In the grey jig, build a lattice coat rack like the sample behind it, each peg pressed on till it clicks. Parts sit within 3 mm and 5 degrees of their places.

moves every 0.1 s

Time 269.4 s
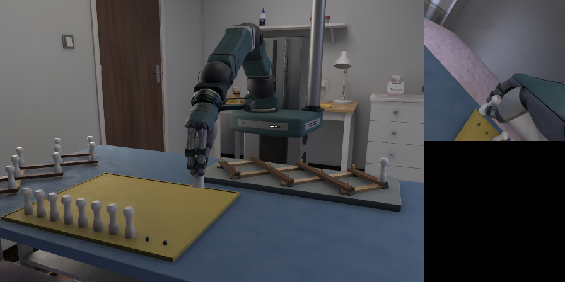C513 R491548419492595471474470408003t516537624i524558625m506552624e522482542

R554499514502493499500
R554500516502493499500
R553500517502493500500
R552500519502493500500t499510497i498493498
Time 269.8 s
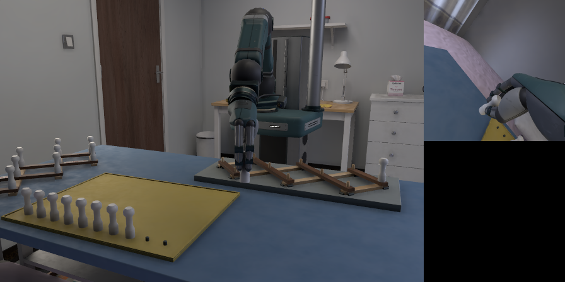C513 R513548426495596472483472406003t516537624i524558625m506552624e531471547

R552500521503493499500
R552500523503493499500
R551500524502493500500
R549499526502492500500
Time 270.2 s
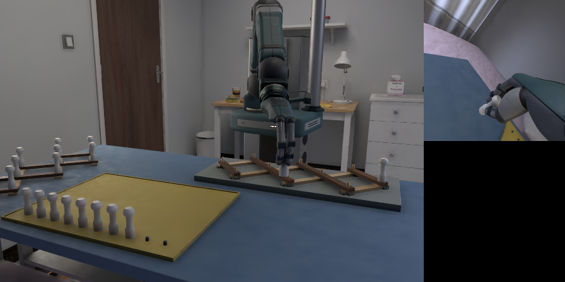C513 R534549436498597475493475404003t516537624i524558625m506552624e539462553

R549500528503492500500
R548500530503493499500t500511496i499492497m500497499
R547500531502493499500
R545499533502492500500
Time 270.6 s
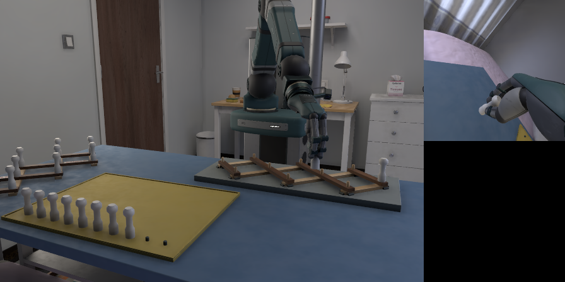C513 R554548449501597477503477403003t515537624i524557625m506552625e545455561

R544500534503492500500
R543500536503492500500
R542500538502492500500
R541499540502492500500
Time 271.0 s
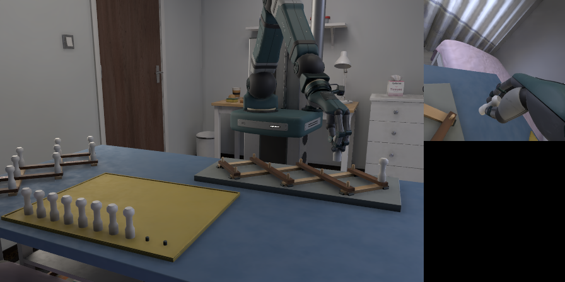C513 R571548465503598480515480403003t515537624i524557625m506552625e550449570

R539500542503492500500
R537500543503491500500
R535500544503491501500
R532500546503491500500
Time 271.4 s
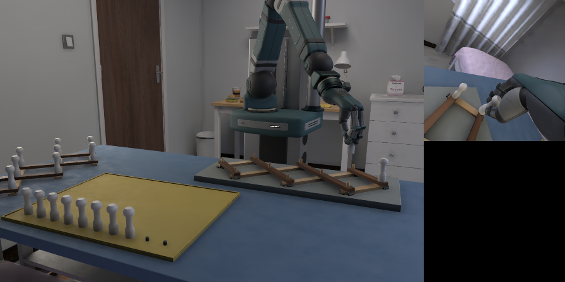C513 R585548483504599484528484405003t515537624i524557625m506552625e553444580

R530502547503492500500
R526506544502492500500
R522513538502493501500
R516519527502495500500m500498499
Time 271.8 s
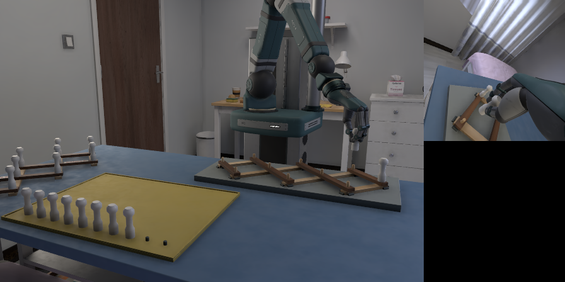C513 R595552500505599487538486408003t515537624i524557625m506552625e554441589

R509522516502497500500
R505520508
R502515503
R501508500
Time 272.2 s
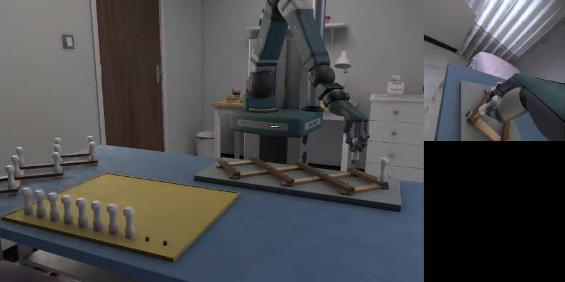C513 R596560503505599488539487409003t515537624i524557625m507552625e557442585

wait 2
R500500500
hold
R499503500
R498508500
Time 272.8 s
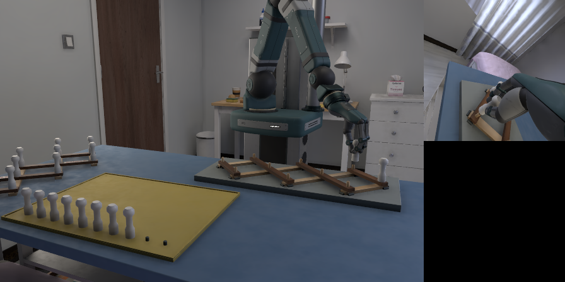C513 R596560503505599488539487409003t515537624i524557625m507552625e557443584

R498509500
R499507500
R499503500
R500502500
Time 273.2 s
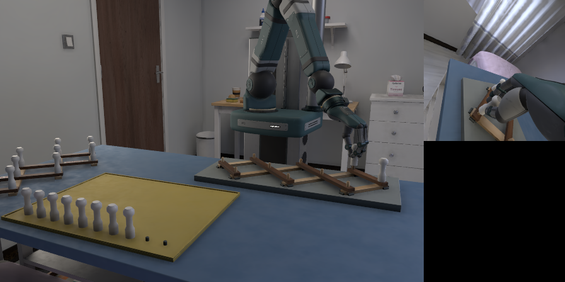C513 R596563503505599488539487409003t515537624i524557625m507552625e558444582

Ri498491497m500498500
R501501501
R500501501
R499502501
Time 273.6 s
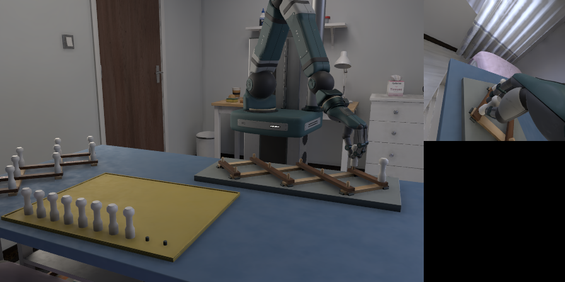C513 R596564503505599488539487409003t515536624i525556625m507552625e558444582

R499502501
R499503500
R500503500
R500503501t502512496
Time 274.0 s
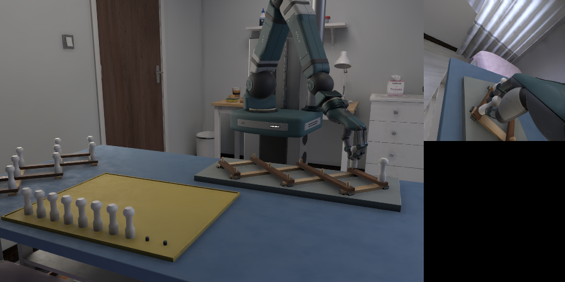C513 R596565503505599488539487409003t515537624i525556625m507552625e558445581

R500502501
hold
hold
hold
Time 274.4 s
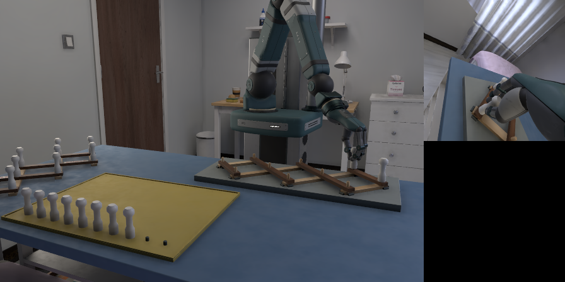C513 R596566503505599488539487409003t515537624i525556625m507552625e559445581

R500503500
R500506500
R500507500
R500508501
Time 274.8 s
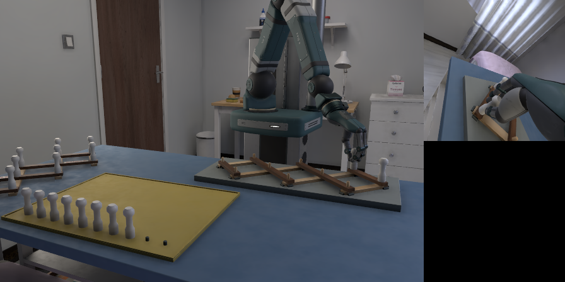C513 R596566503505599488539487409003t515537624i525556625m507552625e559445580

R500510501
R500512501
R501512501
R501512501i498494498m499496498
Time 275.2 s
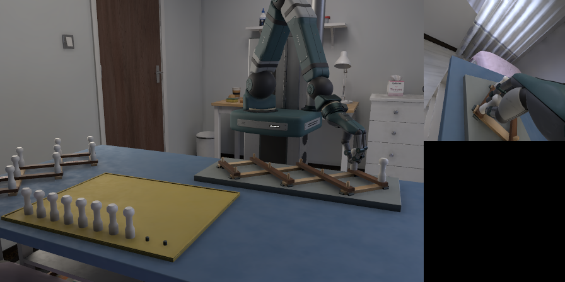C513 R596568503505599487539486409002t515537623i525557625m506551624e560446578

R501512501
hold
hold
hold
R500504500t501505499i499496499m500499500
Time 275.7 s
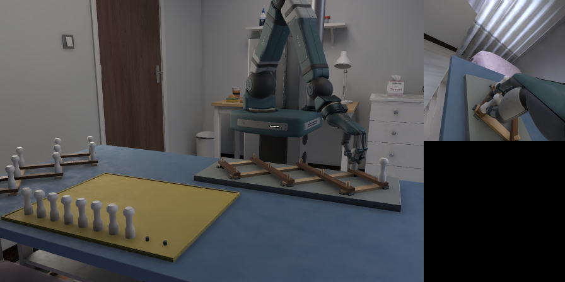C513 R596568503505599487539486409000t515539623i525558625m505549623e560446578

R500499500500500500500t500499500i500499500m500501500
R501498500t500497500i500502500m500503500
R500499500t500496500i500504500m500505500
Rt500489501i500510500m500515501
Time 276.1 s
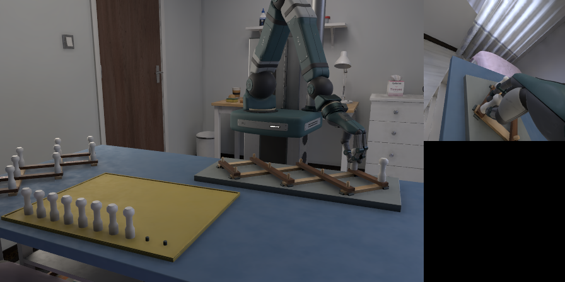C513 R596568503505599488539486409005t514536623i525561626m505551623e559446579

Rt501487501i499512499m500519501
Rt501491501i499508500m501518502
R500500500t500495501i499503500m501509502
Rm501503501
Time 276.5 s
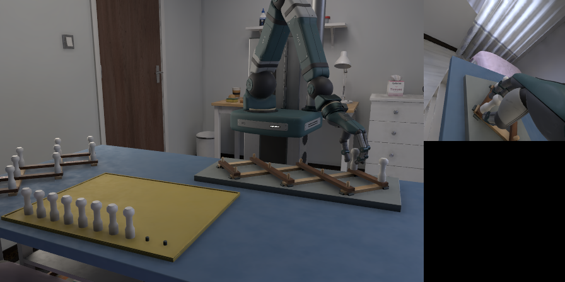C513 R596567503505599488539486409033t515524624i524571626m506571625e559446579

R500498500t500499500
R500488500m500499500
R499477499
R496468493500501500500
